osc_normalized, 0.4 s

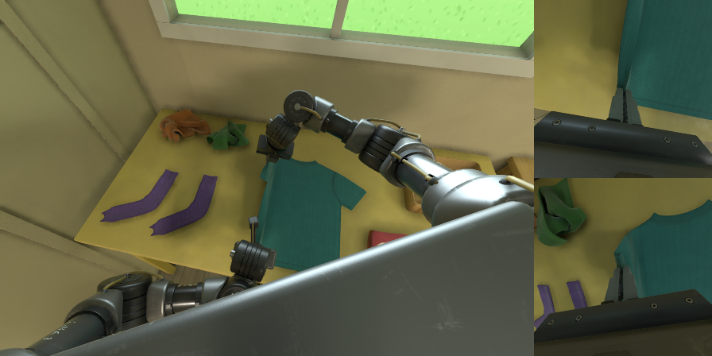R 590 -178 923, 33 6 -94, -40 -89 -20, 4. L 307 -47 855, 32 -12 -94, -48 -87 -6, 3. Base. Head -17 57. Camera 117 -21 1565, 52 -16 -84, -30 -96 0

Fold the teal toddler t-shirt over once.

[-0.139, -0.254, 0.027, 0.117, -0.001, -0.193, 1.00, -0.046, -0.079, 0.015, 0.030, -0.015, 0.005, 0.90, 0.000, 0.000, 0.000, 0.000, 0.000]
